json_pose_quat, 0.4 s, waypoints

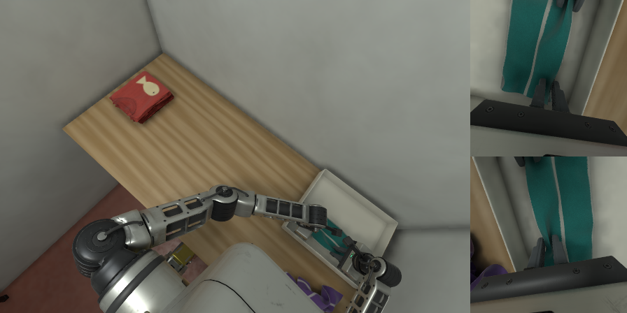R 454 -323 807, 5 21 -98, 100 -1 5, 16. L 454 -181 808, 5 -23 -97, -100 0 -5, 13. Base. Camera 218 61 1653, 31 17 -94, 64 -77 8
{"right": {"position": [0.454, -0.323, 0.807], "rotation": [0.058, -0.703, -0.702, -0.094], "gripper": 0.016}, "left": {"position": [0.454, -0.181, 0.808], "rotation": [0.062, 0.701, -0.703, 0.099], "gripper": 0.013}, "base": [0.000, 0.000, 0.000]}

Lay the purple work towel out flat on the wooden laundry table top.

{"right": {"position": [0.447, -0.323, 0.807], "gripper": 0.026}, "left": {"position": [0.448, -0.181, 0.808], "rotation": [0.062, 0.702, -0.703, 0.099], "gripper": 0.026}}
